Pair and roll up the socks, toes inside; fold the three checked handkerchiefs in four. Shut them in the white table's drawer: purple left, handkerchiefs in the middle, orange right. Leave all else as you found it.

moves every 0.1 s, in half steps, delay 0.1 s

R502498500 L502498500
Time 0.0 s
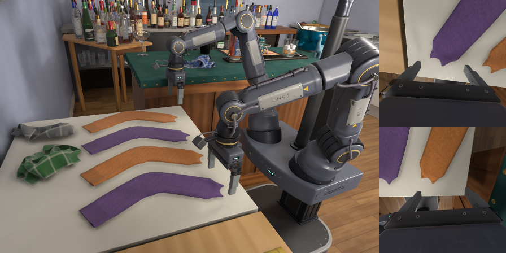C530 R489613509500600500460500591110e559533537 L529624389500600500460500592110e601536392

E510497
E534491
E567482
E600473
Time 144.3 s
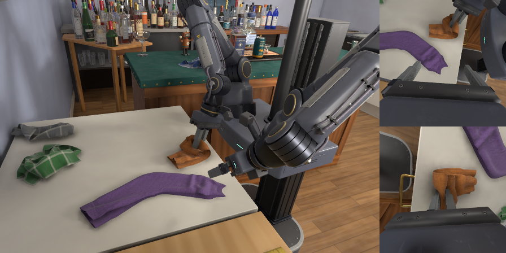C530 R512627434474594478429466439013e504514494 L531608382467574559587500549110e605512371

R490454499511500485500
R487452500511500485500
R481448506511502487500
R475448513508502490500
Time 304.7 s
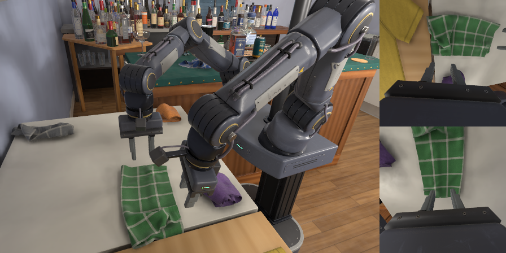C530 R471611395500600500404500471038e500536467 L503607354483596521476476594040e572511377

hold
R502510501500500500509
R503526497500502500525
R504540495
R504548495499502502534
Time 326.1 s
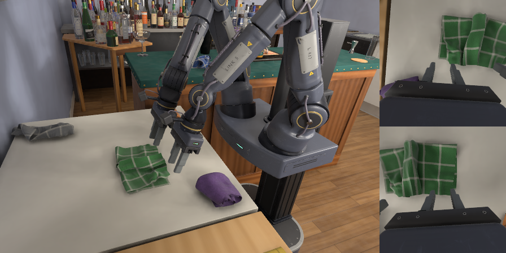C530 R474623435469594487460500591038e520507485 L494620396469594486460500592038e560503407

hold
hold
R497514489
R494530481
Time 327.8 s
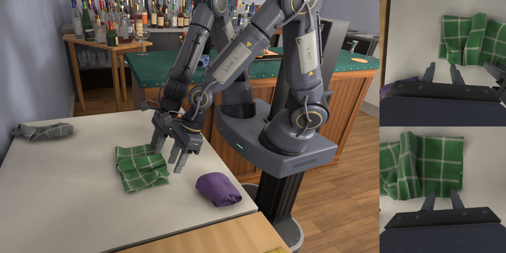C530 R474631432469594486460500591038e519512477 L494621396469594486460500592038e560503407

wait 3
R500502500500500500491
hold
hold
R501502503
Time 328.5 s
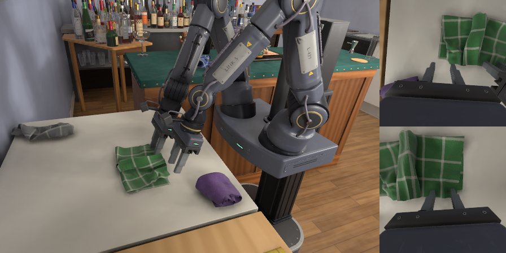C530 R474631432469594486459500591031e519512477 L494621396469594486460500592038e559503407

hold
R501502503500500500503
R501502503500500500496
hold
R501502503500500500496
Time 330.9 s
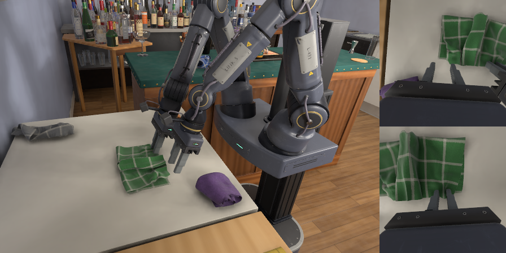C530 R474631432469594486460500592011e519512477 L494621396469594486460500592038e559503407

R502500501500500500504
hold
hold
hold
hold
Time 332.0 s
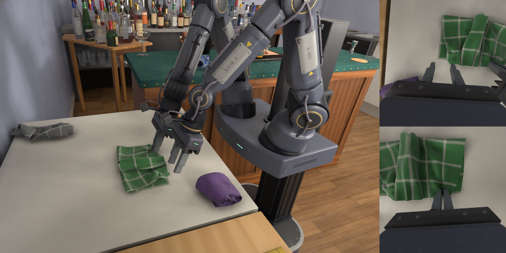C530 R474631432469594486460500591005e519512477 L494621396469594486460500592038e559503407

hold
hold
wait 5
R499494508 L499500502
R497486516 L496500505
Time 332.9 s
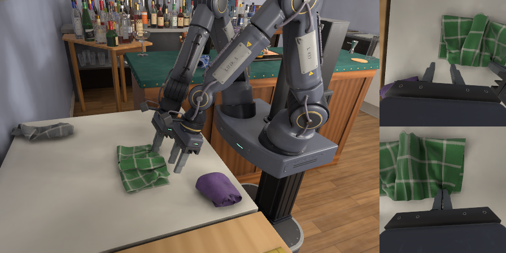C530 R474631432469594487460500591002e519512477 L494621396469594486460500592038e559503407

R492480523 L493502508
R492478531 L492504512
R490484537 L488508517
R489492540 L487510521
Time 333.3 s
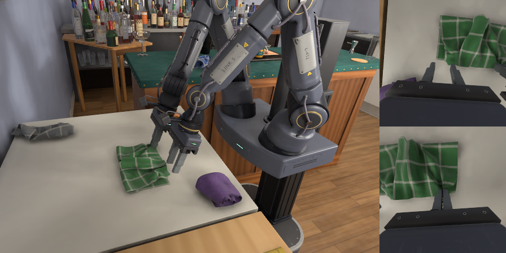C530 R472627437469594486460500591002e518508484 L492622398469594486460500592038e557504409

R489496540 L485512525
R489496540 L485514527
R492498531 L487512521
R492500523 L490508516
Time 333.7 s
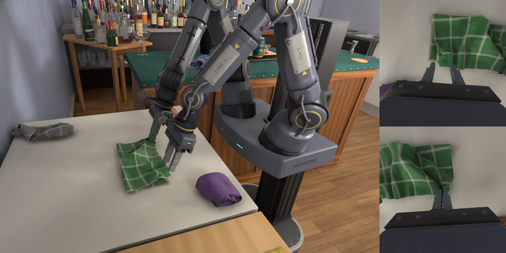C530 R470627446469594486460500591002e517507489 L488625403469594486460500592038e552506413

L497504508
R501498503
hold
L502498501
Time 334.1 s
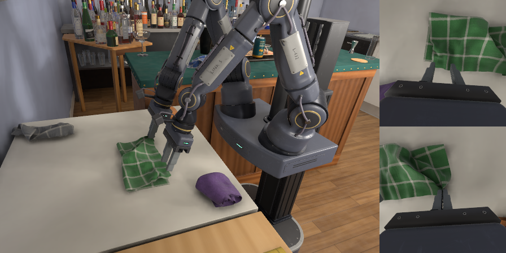C530 R469627448469594486460500591002e516507490 L487626405469594486460500592038e551507414

hold
L500500500
L497506501
L495514503
L497510501
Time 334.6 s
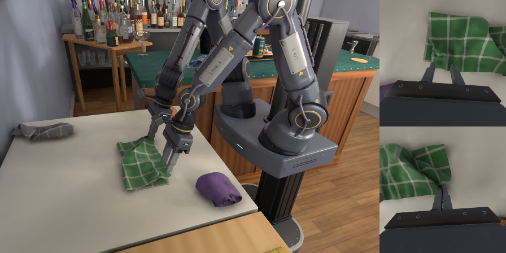C530 R469626448469594486460500591002e517507490 L487627405469594486460500592038e550507414

hold
hold
hold
L502502501
L502504501
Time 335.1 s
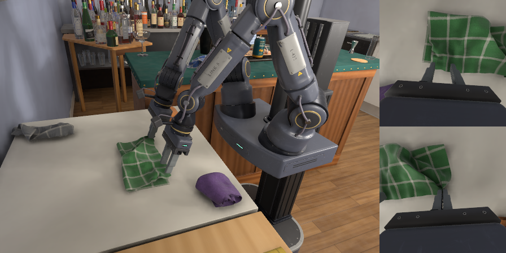C530 R469626448469594486460500591002e517507490 L486628405469594486460500592038e549508415

L502508501
L502510501
L502510501
L500508500
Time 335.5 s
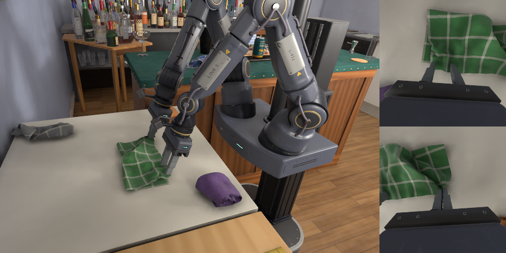C530 R469626448469594486460500591002e516507490 L486630405469594486460500592038e548509416

L499506502
L501504503
L502502501
hold
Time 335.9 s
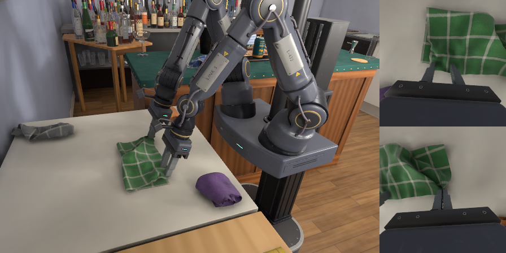C530 R469626448469594486460500591002e517507490 L486631405468594486460500592038e546509416

hold
L502502501500500500490
L502502501500500500490
L502502501500500500490
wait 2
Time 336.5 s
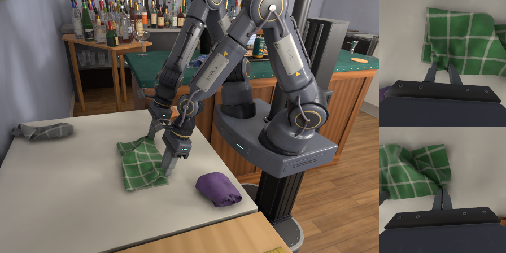C530 R469627448469594486460500591002e516507490 L486631405468594486460500592028e546509416

L504502501500500500503
L504502501500500500497
hold
hold
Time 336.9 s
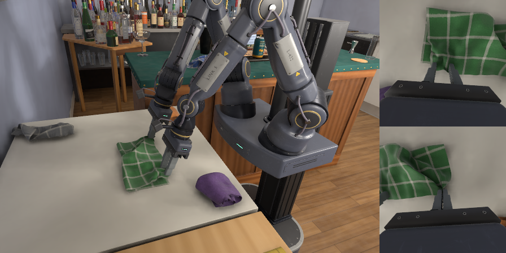C530 R469627448469594486460500591002e516507490 L486631405468594486460500592031e546509416

L502502501501500498492
hold
hold
hold
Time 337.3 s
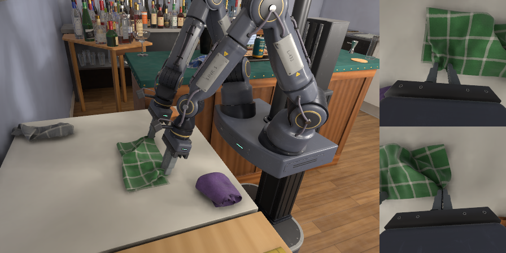C530 R469626448469594486460500591002e516507490 L486631405469594486460500592023e546509416

L502502501500500500495
hold
hold
hold
L502502501500500500492
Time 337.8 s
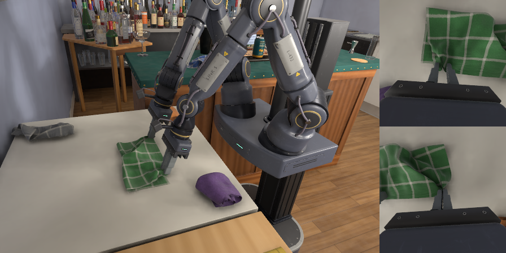C530 R469626448469594486460500591002e516507490 L486631405469594486460500591018e546509416

hold
hold
hold
L503502499500500500497
hold
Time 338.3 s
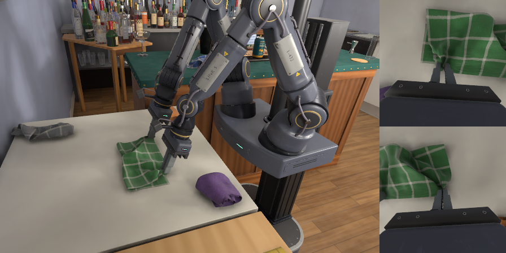C530 R469626448469594486460500591002e516507490 L486631405469594486460500591006e546509416

hold
hold
L504502501500500500495
hold
hold
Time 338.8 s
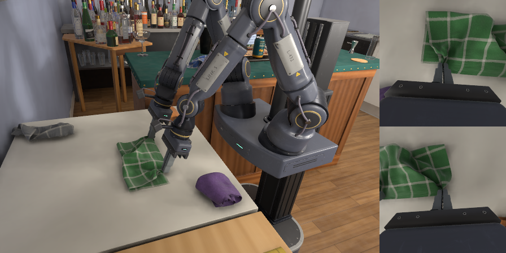C530 R469626447469594486459500591002e516507490 L486631405468594487460499591002e546509416

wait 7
R497498503 L504492495
R492494504 L504480493
R489486503 L501462490498500499500
R485476501499500502500 L499448489497500501500
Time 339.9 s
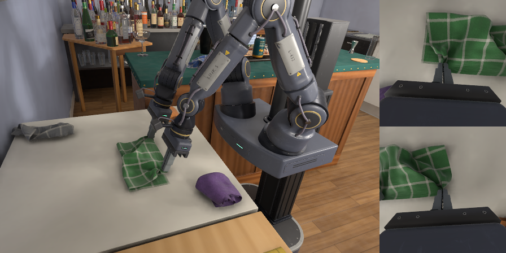C530 R468626447469594486459500591002e516507491 L486628405468594487460499592002e550507414

R481456500498502506500 L494436485497500503500
R479438499499502508500 L491430482496500505500
R477428499499500508500 L487430481494500506500
R475424498499500508500 L484430480494500506500
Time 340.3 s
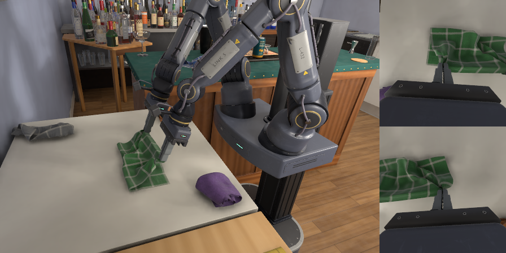C530 R464616446466593484459501591002e519504498 L483615402464592486460498592002e559503411

R475424500499502508500 L482430479494498504500
R473424497499502508500 L482428479494498504500
R470420496499502510500 L480424478494500506500
R466420495499502510500 L476422477493500508500
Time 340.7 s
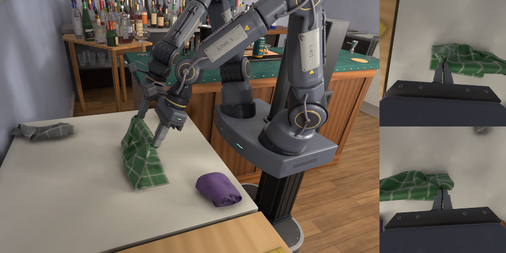C530 R459600443461590481459501591002e522501505 L478599400460590484460499592002e566500409

R464420494499502510500 L474422477493498508500
R462420494499502510500 L472420476493498508500
R462420494498502512500 L472420476493500508500
R462418494498502512500 L472420476494500506500
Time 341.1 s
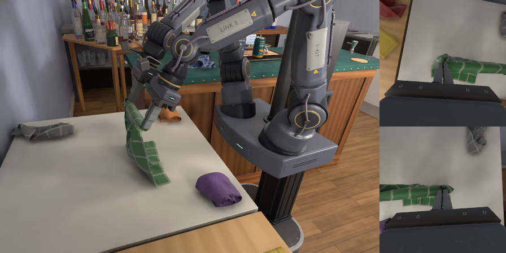C530 R453583440456587478459502591002e524500509 L471583397453586481460498592002e570499407

R463420496499502510500 L474420477494498506500
R463420496499504508500 L474418477494498504500
R465418497500504506500 L473420478494498504500
R467422497502502507500 L476426477494498504500
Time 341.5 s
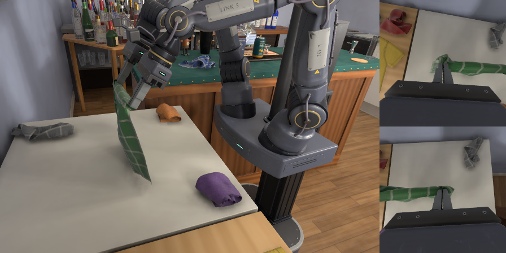C530 R446568437451584476459502591002e525499509 L465568394449584480460499592002e571499407

R471436499500502506500 L481436481
R480458502501502504500 L491456484
R487476506 L498478487496498501500
hold
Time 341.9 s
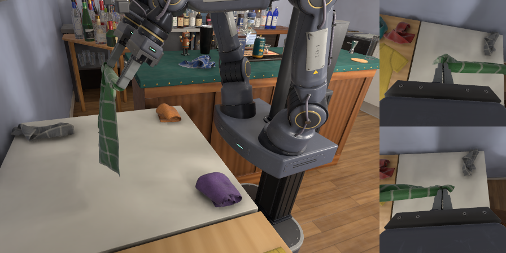C530 R441555435449582476459501591002e524500508 L460554392447582478460499592002e569499407

hold
hold
hold
hold
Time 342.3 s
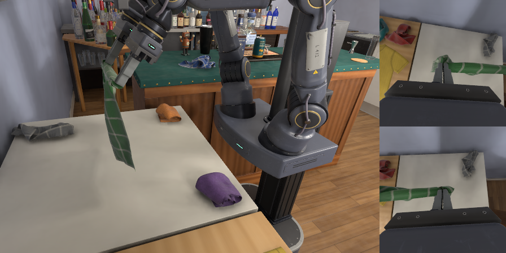C530 R441554435449582476459501591002e523500508 L460554392447582478460499592002e569499407

hold
hold
hold
hold
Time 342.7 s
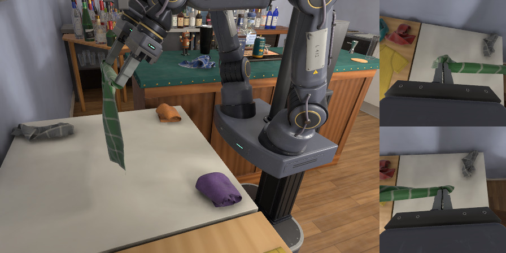C530 R441554435449582476459501591002e523500508 L460554392447582478460499592002e570499407

hold
hold
hold
hold
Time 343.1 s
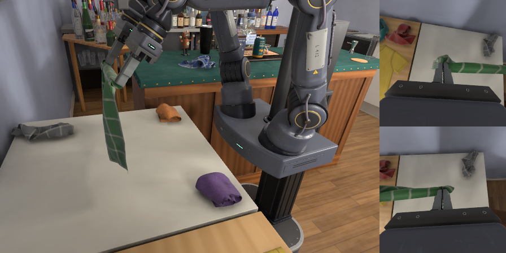C530 R441554435449582476459501591002e523500508 L460554392447582478460499592002e570499407

hold
hold
hold
hold
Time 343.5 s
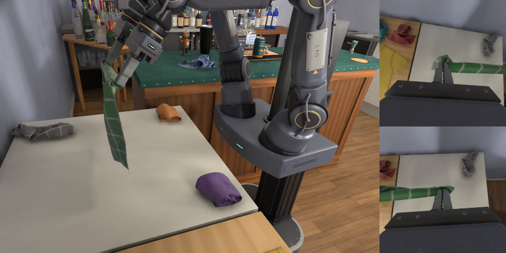C530 R441554435449582476459501591002e523500508 L460554392447582478460499592002e570499407

hold
hold
hold
R491504501 L496504492
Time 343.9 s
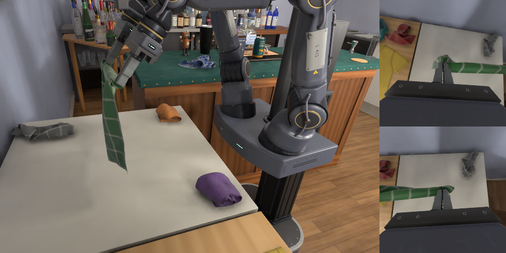C530 R441554435449582476459501591002e523500508 L460554392447582478460499592002e570499407

R487514494 L489514496
R497532497 L498532499499500497500
R515544507502502501500 L518546504
R531550515503500499500 L532550511501500496500
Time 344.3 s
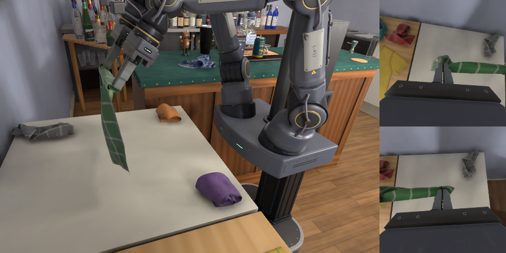C530 R440558434448582477459501591002e522501506 L458558392448582477460500592002e567500408

R539550522503500497500 L542550514
R543550523504502495500 L546550515502498494500
R547550524504502493500 L551550519503498492500
R549550525503500492500 L552552520503500492500
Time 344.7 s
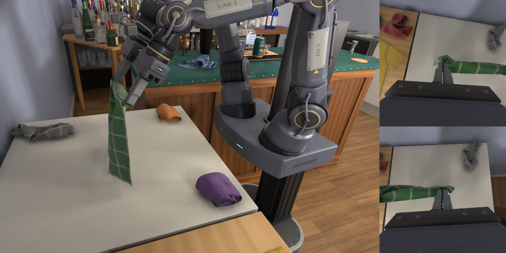C530 R447569437450584478460500591002e525499508 L466569395450584479460499592002e571499408

R549550525502500494500 L552552520503500492500
R549552525504500493500 L552552520503500492500
R549552525505500491500 L551550519503500491500
R549552525505500491500 L552552520503500491500
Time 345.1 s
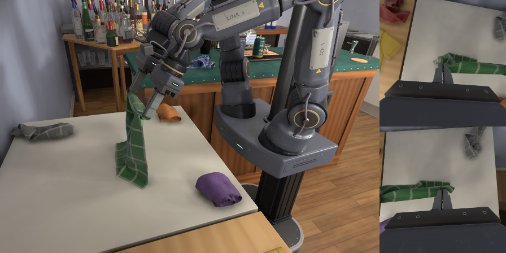C530 R459581442455587480459500591002e528498512 L477581400454587481460499592002e575497408

R549552525504500493500 L552552520503500491500
R549552525504500493500 L552552520503500491500
R549552525505502491500 L552554520503500491500
R549552525505502491500 L551552519503498491500
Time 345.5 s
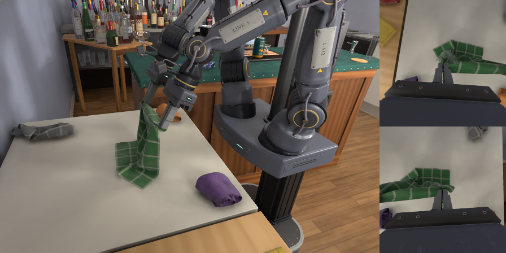C530 R469593446461590482459500591002e529498512 L487593404460590483460499592002e576497408

R551554525505500491500 L552554520503498491500
R549552525505500491500 L552552520503500491500
R549552525505500491500 L552552520503500491500
R549552525505500491500 L552554520504500489500
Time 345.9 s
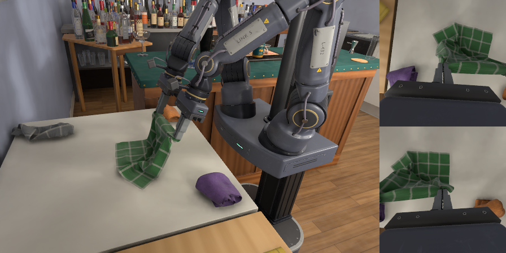C530 R478602450466593485460500591002e529498511 L496603408465593486460499591002e576497409

R549552525505500491500 L551552519502500488500
R544548521505500491500 L547548518503500491500
R540544520505500491500 L543544517503500491500
R538544519505500491500 L542544514503500491500
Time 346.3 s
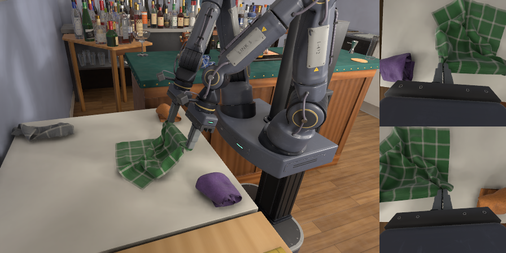C530 R488613455472595487459500591002e529498507 L506614413472595488460499592002e572498412

R535544520505500491500 L540544513503500491500
R532540517505502491500 L536542512503500491500
R528538516505502491500 L532538511503500491500
R525534515504500493500 L527534509503500492500
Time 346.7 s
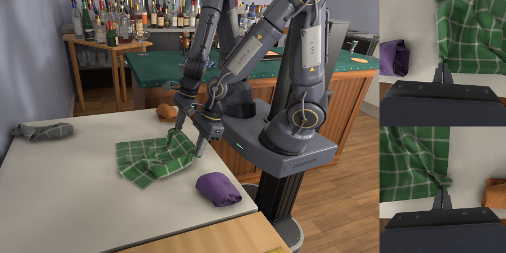C530 R495623458479597490460500592002e527500502 L513623416478597491460499592002e567499414

R521530513504500495500 L525528508503500492500
R516522510504500495500 L519522506502500494500
R511514506 L514516503502500494500
R504508506
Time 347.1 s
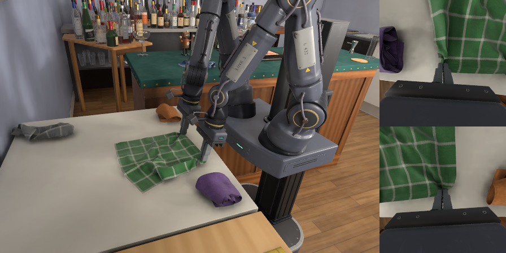C530 R500629460484598493460500592002e524502496 L518629418483598493460499592002e561501415

hold
hold
hold
R503504503 L506504500
R506508502 L506510502
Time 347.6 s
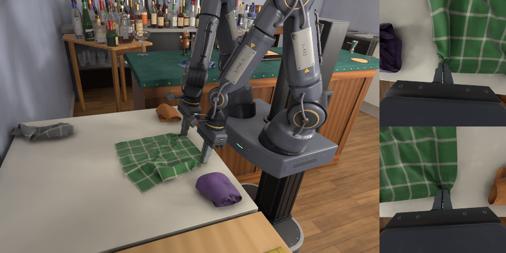C530 R500630460484598493460500592002e524502495 L518630418484598494460499592002e560502415

hold
R501502503 L504502499
hold
hold
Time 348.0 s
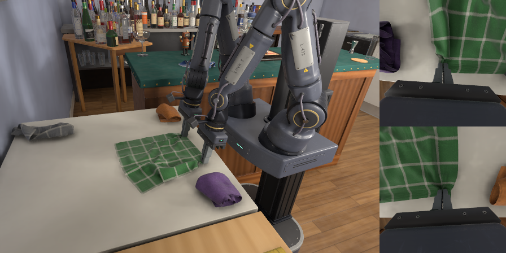C530 R501631460484598493460500591002e524502494 L519631418484598494460499592002e559502416

R501500504501500498510 L506502496498500499510
R499500508501500498513 L506502494498500499513
R496500511 L507502492
R496500511502500501519 L508502488501500498522
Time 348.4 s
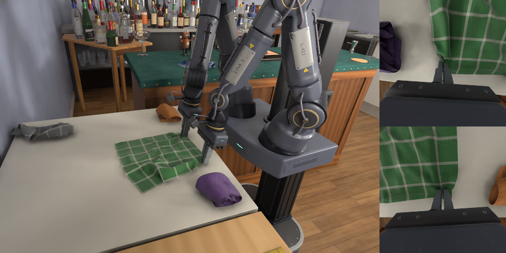C530 R500631461485599493460500592015e523502495 L519631417484598493460500592015e560502416

R497498509 L508500490500500500500
R497498509499500502509 L508500490500500500510
R497498509 L505500491
R497498509500500500504 L505500491500500500504
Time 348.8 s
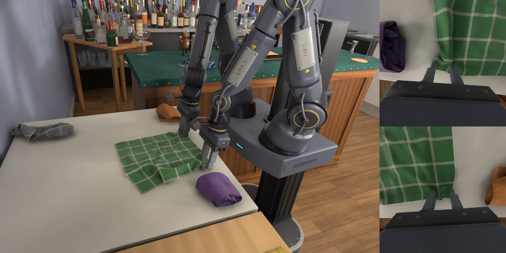C530 R499631463484598493460500591033e523502496 L520631415484599493460500592034e560502414

R497498509 L504500493
R500500506 L504498495
R501500503
hold
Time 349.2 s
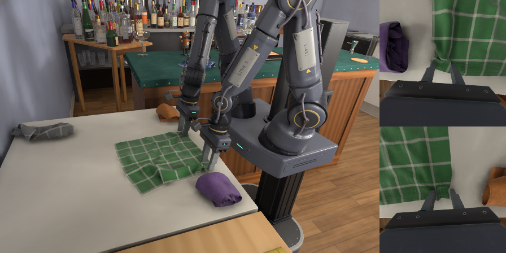C530 R499631465484599493460500592037e523502497 L521631414484599493460500592038e561502413

hold
R501484503 L502486501
R501470503e504490544 L503470499
R499454502 L503454499
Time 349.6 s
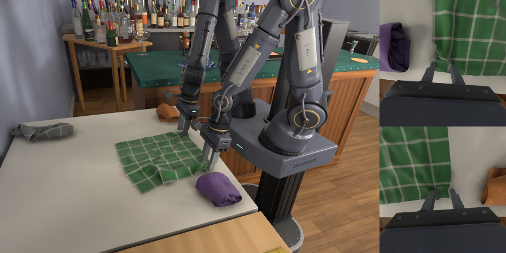C530 R498629465484599493460500591037e523501499 L521629414484599493460500591038e562501412

R494446500 L503448499501500498500
R480450491 L500450500501500496500
R467460485 L499458502502500494500
R456472479 L499472504502500494500
